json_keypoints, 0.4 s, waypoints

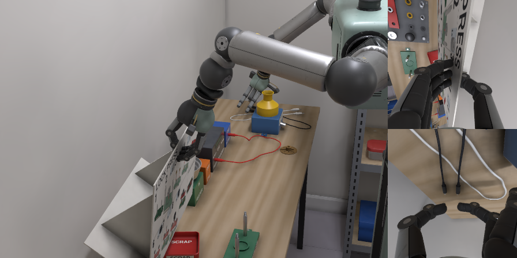R 395 -693 65, 25 -33 -91, 49 85 -17, 18, tips 0 -19 129, 23 103 129, 0 16 130, -23 101 131. L 550 418 400, 41 -5 -91, 90 -11 41, 0, tips 0 9 144, 23 -7 146, 0 -7 146, -23 -6 146. Base. Camera 336 1607 1056, 13 -89 -44, -99 -13 -4
{"right": {"points": [364.5, -653.8, 174.6, 385.6, -709.4, 68.7, 404.4, -677.1, 62.2], "thumb": [0.0, -19.2, 128.7], "index": [23.0, 102.6, 129.1], "middle": [0.0, 16.5, 130.2], "ring": [-23.0, 100.7, 131.0]}, "left": {"points": [500.7, 424.4, 508.9, 558.7, 417.1, 403.7, 540.7, 419.3, 395.4], "thumb": [0.0, 9.4, 144.3], "index": [23.0, -6.7, 146.0], "middle": [0.0, -6.6, 146.0], "ring": [-23.0, -6.5, 145.9]}, "base": [0.0, 0.0, 0.000]}

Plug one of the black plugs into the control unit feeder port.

{"right": {"points": [376.5, -663.4, 167.2, 384.0, -706.2, 53.8, 407.1, -676.4, 50.4], "thumb": [0.0, -19.3, 129.0], "index": [23.0, 103.1, 129.4], "middle": [0.0, 16.3, 130.3], "ring": [-23.0, 102.7, 129.2]}, "left": {"points": [499.8, 424.4, 509.7, 558.4, 417.0, 404.7, 540.4, 419.2, 396.4], "thumb": [0.0, -15.4, 128.5], "index": [23.0, 5.4, 140.3], "middle": [0.0, 5.1, 140.6], "ring": [-23.0, 5.3, 140.3]}}
